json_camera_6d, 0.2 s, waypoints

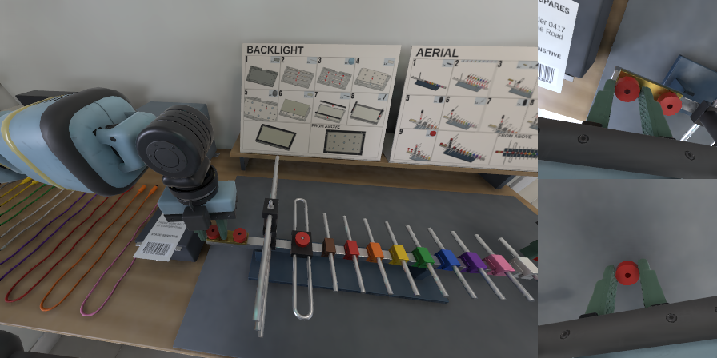R 585 160 387, 0 74 67, 100 6 -7, 27. L -112 108 362, -1 75 66, 100 -4 5, 30. Base. Camera 430, 0 -75 -67
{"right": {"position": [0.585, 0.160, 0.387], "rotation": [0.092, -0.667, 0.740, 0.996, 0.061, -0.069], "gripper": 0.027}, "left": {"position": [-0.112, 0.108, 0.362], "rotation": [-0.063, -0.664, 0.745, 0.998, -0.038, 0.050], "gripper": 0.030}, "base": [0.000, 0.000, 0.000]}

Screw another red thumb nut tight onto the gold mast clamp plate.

{"right": {"position": [0.585, 0.161, 0.388], "rotation": [0.091, -0.667, 0.739, 0.996, 0.061, -0.068], "gripper": 0.001}, "left": {"position": [-0.117, 0.108, 0.362], "rotation": [-0.064, -0.668, 0.741, 0.998, -0.051, 0.040], "gripper": 0.030}, "base": [0.000, 0.000, -0.001]}
